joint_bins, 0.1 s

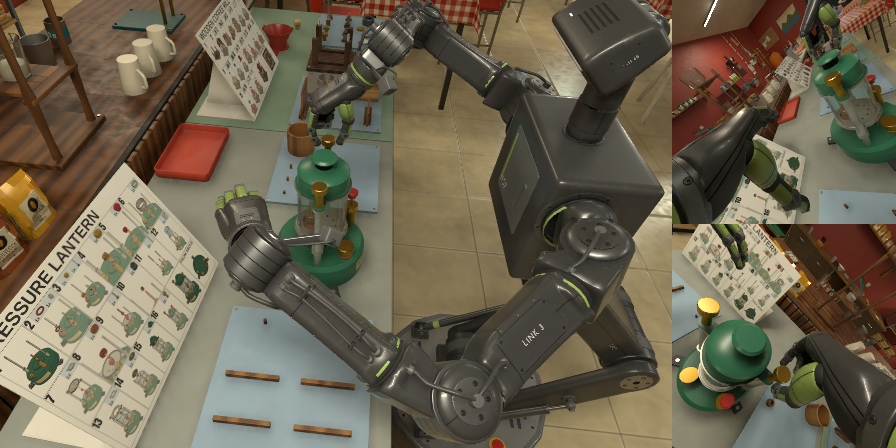R joints 109 34 -81 111 78 -89 66, 467 -74 272, 0 -2 -100, 98 17 0, 18, tips 14 24 124, 16 69 125, 7 45 70, -10 42 63, -21 40 57. L joints 78 49 -54 79 115 -69 -41, 563 188 244, 13 -35 -93, -36 85 -37, 96, tips 15 24 116, 21 -118 117, 4 -118 118, -12 -119 114, -28 -114 95. Torso joints 338. Base. Camera 411 702 808, 3 -71 -71, -99 -9 5

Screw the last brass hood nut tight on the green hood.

128 128 128 128 128 128 128 32 124 131 128 132 125 128 128 128 128 128 128 128 128 128 128 128 128 128 128 128 128 128 255 128 128 128 128 128 128 128 128 128 128 128 128 128 128 128 128 128 128 128
